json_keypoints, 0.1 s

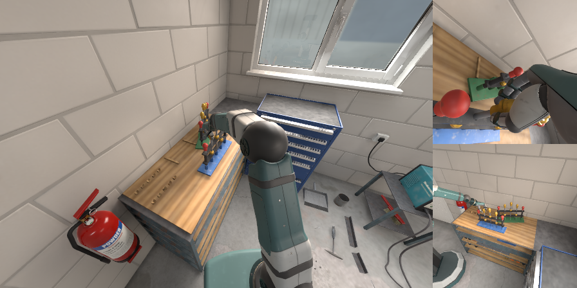R 716 164 247, 21 -17 -96, 86 50 10, 13, tips 15 29 124, 24 55 125, 8 58 126. Base. Head -3 41. Camera 25 168 781, 76 -4 -65, -6 -100 0
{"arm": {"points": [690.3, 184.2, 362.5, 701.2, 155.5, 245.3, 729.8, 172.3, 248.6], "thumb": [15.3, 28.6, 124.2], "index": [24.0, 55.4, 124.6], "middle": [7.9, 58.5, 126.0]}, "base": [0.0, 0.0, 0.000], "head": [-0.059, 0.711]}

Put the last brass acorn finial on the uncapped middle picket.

{"arm": {"points": [690.2, 184.2, 362.4, 702.0, 156.1, 245.3, 728.7, 171.8, 248.4], "thumb": [15.3, 27.6, 124.2], "index": [24.0, 56.4, 124.6], "middle": [7.9, 59.5, 126.0]}}
